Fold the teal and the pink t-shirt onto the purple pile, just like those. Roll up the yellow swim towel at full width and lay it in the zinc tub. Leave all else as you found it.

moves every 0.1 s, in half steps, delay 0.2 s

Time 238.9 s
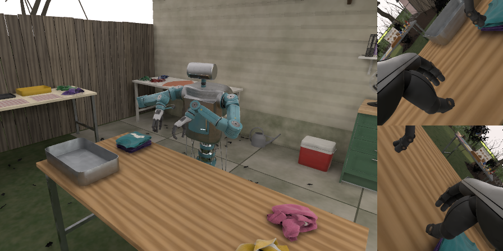C521 R458654640498600495466495406041t515519624i521575625m504575625e423625717 L496654611495600497583505556041t515481624i521425625m504425625e582633591

B505571497
B505572497
B504573498
B504574498
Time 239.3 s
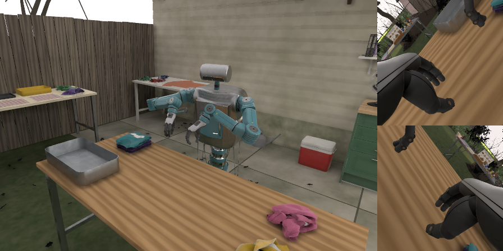C521 R481654620498600495465495407041t515519624i521575625m504575625e446625697 L518654591495600497583505555041t515481624i521425625m504425625e604633570

B505574497
B505574497
B505574497
B505574497
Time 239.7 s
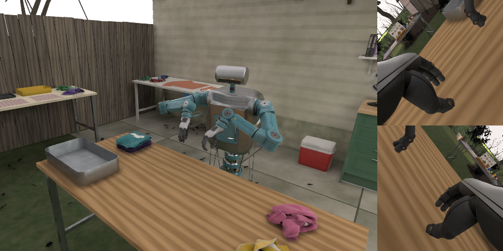C521 R505654599498600495464495407041t515519624i521575625m504575625e471625676 L542654569495600497584505554041t515481624i521425625m504425625e628633548

B505573497
B505572497
B504571497
B504569497
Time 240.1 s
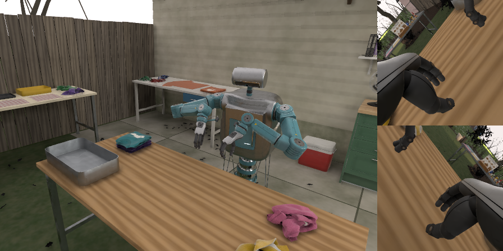C521 R531654575498600495463495407041t515519624i521575625m504575625e495625655 L568654545495600497584505553041t515481624i521425625m504425625e651633526

B504568498
B504566498
B504564498
B504561497
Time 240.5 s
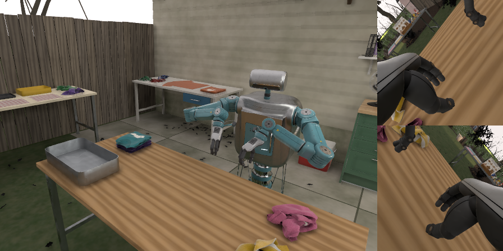C521 R550654558498600495463495407041t515519624i521575625m504575625e518625636 L587654527495600497585505553041t515481624i521425625m504425625e672633505

B504559497
B504556498
B504553498
B503550498
